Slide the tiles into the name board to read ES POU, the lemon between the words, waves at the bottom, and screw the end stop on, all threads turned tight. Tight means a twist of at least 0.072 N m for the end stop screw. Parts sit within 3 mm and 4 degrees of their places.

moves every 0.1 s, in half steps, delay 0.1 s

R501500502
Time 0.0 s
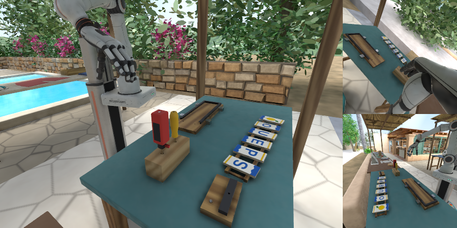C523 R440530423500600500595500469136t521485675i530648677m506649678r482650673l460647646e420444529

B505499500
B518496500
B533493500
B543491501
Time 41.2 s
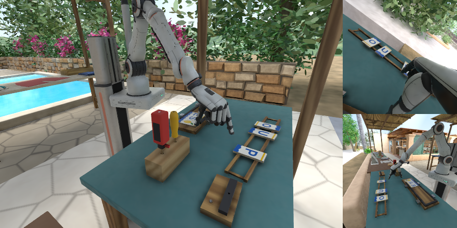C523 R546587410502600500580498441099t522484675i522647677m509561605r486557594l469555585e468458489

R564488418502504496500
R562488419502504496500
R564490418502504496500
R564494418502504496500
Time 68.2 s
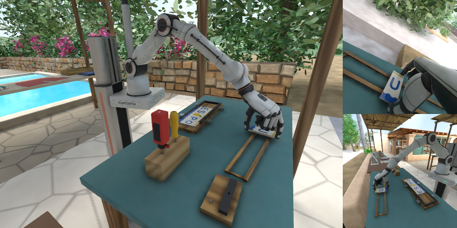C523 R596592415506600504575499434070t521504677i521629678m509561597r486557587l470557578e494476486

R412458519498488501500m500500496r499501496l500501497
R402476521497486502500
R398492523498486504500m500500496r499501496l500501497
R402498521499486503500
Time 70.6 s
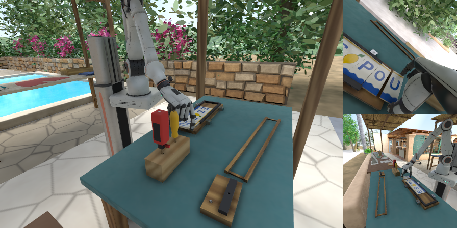C523 R507592434497600494584499445071t522504677i521628678m509564589r485561580l469559572e450447508

R505510511
R515508526
R525504541
R531500547
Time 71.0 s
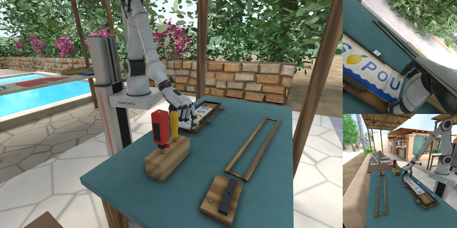C523 R510594439497600495584500446071t521504677i521629678m509564589r485561580l469559572e451447508

R528500544
R520504530
R513506520
R509504518
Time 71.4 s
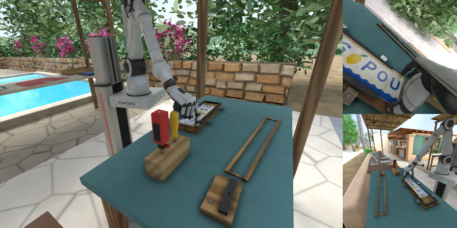C523 R514595445496600495584501446071t521504677i521628678m509564589r485561580l469559572e452446511

R508502516501500497500
R505500511
hold
hold
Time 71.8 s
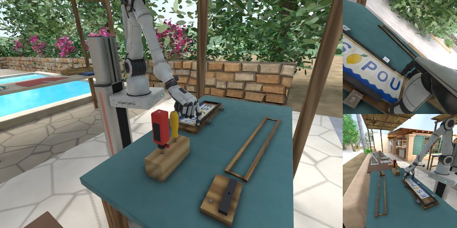C523 R515595447497600495584500446071t520504677i521629678m509564589r485561580l469559572e452446511

Rt503530499i502470499
R500500500t501513501i501487501
Rt500499500i500501500
Rt500499500
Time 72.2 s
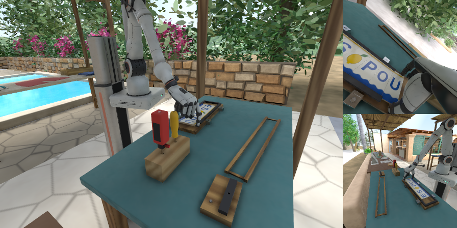C523 R516595447497600496584500446072t519503677i521630678m509564589r485561580l469559572e452446511

Rt500498500i500501500
Ri500501500
Rt501496500i500503500
Rt502489500i501511500m500499507r501497504l501498505
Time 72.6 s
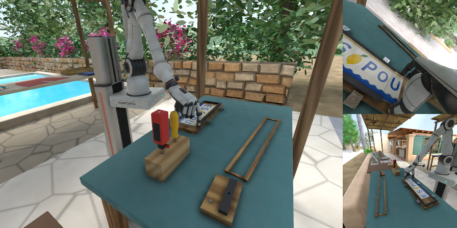C523 R516595448497600496584500446075t519501677i520632678m509564589r485561580l469559572e452446511

Rt503486499i501510500m500499508r501496506l500498505
Rt503483497i501511499m500499508r501499507l500497509
Rt502488497i501507498m500500509r500499505l500499505
Rt500495499i500505499m500500508l501500504
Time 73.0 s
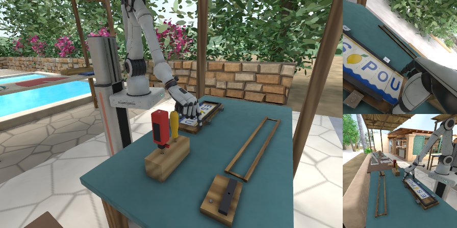C523 R516596448497600496584500446100t522483675i522646677m509562599r486558587l469556580e452446511

Rt499501500m500500506r499500503l501500502
R500498500t499503501m500500503r500500503l501500502
Rr500500503l500500502
Rr500500503l500500502
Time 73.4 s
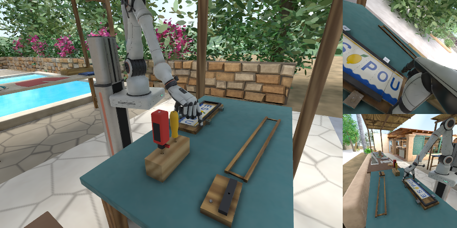C523 R516595447497600495584500446101t521483675i522648676m509562605r486558591l469556583e452446511

Rr500500503
Rl501499501
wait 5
R498498501
R498496501
R500494500
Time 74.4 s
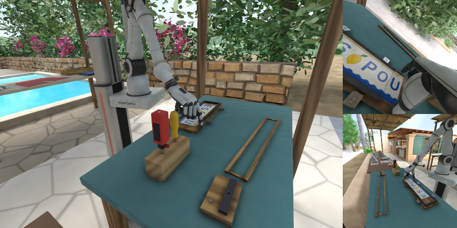C523 R516595448497600495584500446100t521484675i522648676m509562605r486557594l470555584e452446512

R500492500
R500486500
R499480503
R499484503
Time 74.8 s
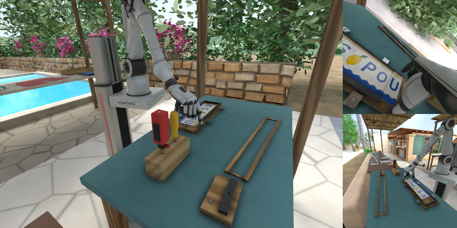C523 R516593447497600495584500446100t521484675i522648676m509562605r486557594l470555584e450445514

hold
hold
R500500500
hold
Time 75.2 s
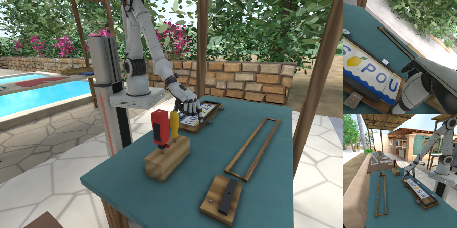C523 R516592448497600495584500446100t521484675i522648676m509562605r486557594l470555584e450445515

R499498498t500503501i500490502
R495500496t500508502i500485502
R494500494t500512501i500483501
R493500493503500501500t500511500i500487500
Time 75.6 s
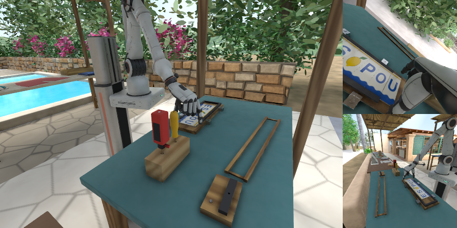C523 R515592447497600495584500446089t522489677i522636678m509562605r486557594l470555584e450445514

R495498492t500511500i500488500
R493500490502500499500t500511500i500487500
R495500492502500499500t500513500i500487500
R493500493t500512500i500488500
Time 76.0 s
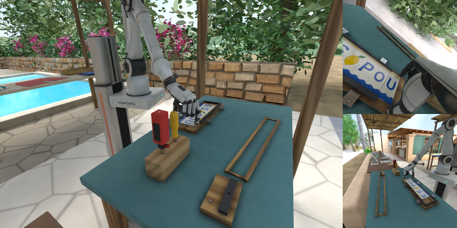C523 R514592445498600497584500446066t522504677i522619678m509562605r486557594l470555584e450446513

R492500491t500511500i500495500
R493500490502500499500t500511500i500495500
R495498492t500510500
R495500492t500501500i500496500
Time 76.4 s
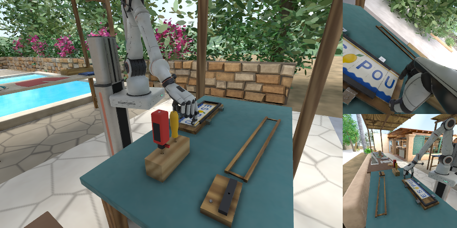C523 R513592443498600498584500446047t522518677i522610678m509562605r486557594l470555584e450446512

R493500493t500510499i501486498m500500497r500500497l500501498
R493500493503502501500t500503500i500499500m500500501r499500500l501500500
R495500492t500508499i500495499m500499500r499500500
R495502492502500499500t500499500i499507501m500500502r500500502l500499501
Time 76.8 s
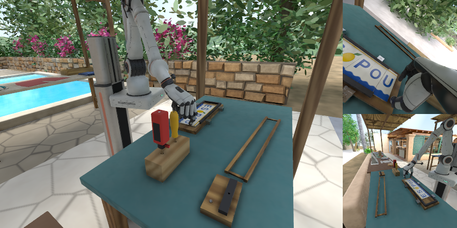C523 R511592441498600499584501445036t522526676i522603677m509562604r486557592l470556584e450446510

R495504492
R496506493
R498508497
R498508501
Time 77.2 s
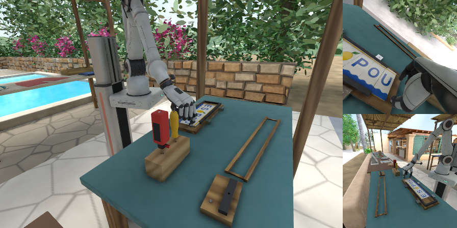C523 R511593440499600500584501446038t522525676i521607678m509562606r486557594l469555584e451447508

R499508503
R502506503
R503506505
R503502508
